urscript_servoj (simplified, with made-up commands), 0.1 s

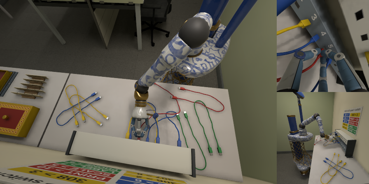R joints -9 54 -26 105 132 61 -83, 698 24 883, 79 44 -43, 61 -67 43, 5, tips 0 -15 146, 2 0 144, -12 8 146. Torso joints 526. Base. Camera 742 92 1566, -32 -28 -90, -56 83 -5
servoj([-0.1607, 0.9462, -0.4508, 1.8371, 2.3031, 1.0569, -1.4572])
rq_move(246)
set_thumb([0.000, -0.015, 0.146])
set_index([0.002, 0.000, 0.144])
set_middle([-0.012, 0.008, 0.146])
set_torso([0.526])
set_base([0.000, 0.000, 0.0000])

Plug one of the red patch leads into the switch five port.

servoj([-0.1627, 0.9513, -0.4483, 1.8190, 2.3025, 1.0464, -1.4493])
rq_move(255)
set_thumb([0.000, -0.006, 0.142])
set_index([-0.007, -0.004, 0.138])
set_middle([0.000, 0.000, 0.139])
set_base([0.000, 0.000, 0.0002])
